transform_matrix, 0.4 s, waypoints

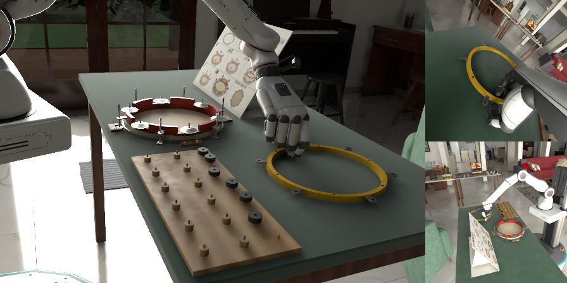R 647 -315 -2, 0 0 -100, -25 -97 0, 11, tips 24 43 155, 25 90 157, 9 62 105, -14 57 94, -30 56 84. Base. Camera -146 -936 426, 61 69 -38, 76 -64 6
matrix: 0.967 -0.254 -0.002 0.647 -0.254 -0.967 0.001 -0.315 -0.003 -0.001 -1.000 -0.002; gripper: 0.011; thumb: 0.024 0.043 0.155; index: 0.025 0.090 0.157; middle: 0.009 0.062 0.105; ring: -0.014 0.057 0.094; little: -0.030 0.056 0.084
base: 0.000 0.000 0.000

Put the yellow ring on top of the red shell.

matrix: 0.967 -0.254 -0.002 0.647 -0.254 -0.967 0.001 -0.315 -0.002 0.000 -1.000 -0.002; gripper: 0.005; thumb: 0.024 0.048 0.155; index: 0.026 0.084 0.156; ring: -0.015 0.057 0.093
